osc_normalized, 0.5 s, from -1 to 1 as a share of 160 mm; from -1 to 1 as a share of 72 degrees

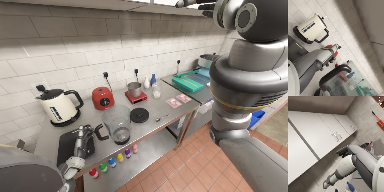R 506 -19 610, 62 78 1, 76 -61 24, 81, tips 13 -10 103, 18 89 104, 3 90 105, -11 90 102, -24 88 86. L 340 301 157, 87 -47 12, -48 -88 0, 0, tips 54 -81 67, 19 -67 88, 4 -71 93, -12 -66 89, -27 -57 76. Camera 134 21 554, 79 19 -59, 24 -97 0

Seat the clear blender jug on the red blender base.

[0.000, -0.001, 0.000, 0.000, 0.000, 0.000, -1.00, 0.000, 0.000, 0.000, 0.000, 0.000, 0.000, 0.000, 0.000, 0.000, 0.000, 0.000, 0.000, 0.000, 0.000, 0.000, 0.177, -0.169, -0.006, -0.002, -0.005, 0.004, 1.00, 0.000, 0.000, 0.000, 0.000, 0.000, 0.000, 0.000, 0.000, 0.000, 0.000, 0.000, 0.000, 0.000, 0.000, 0.000]
